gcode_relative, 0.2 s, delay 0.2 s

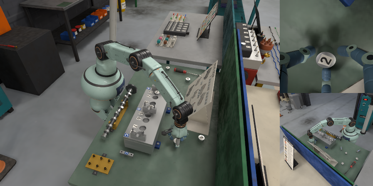R 555 -365 25, -1 0 -100, -17 99 0, 46, tips 0 -31 147, 27 15 146, -27 16 147. Base. Camera 584 -1019 945, -26 70 -66, 94 33 -2

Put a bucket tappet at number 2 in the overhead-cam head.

G91 G1 X0.0 Y0.0 Z0.0 A0.0 B0.0 C0.0 S33.0
M100 (thumb) 0.0 2.7 0.0
M100 (index) -1.4 -0.8 0.0
M100 (middle) 1.9 -0.6 0.0
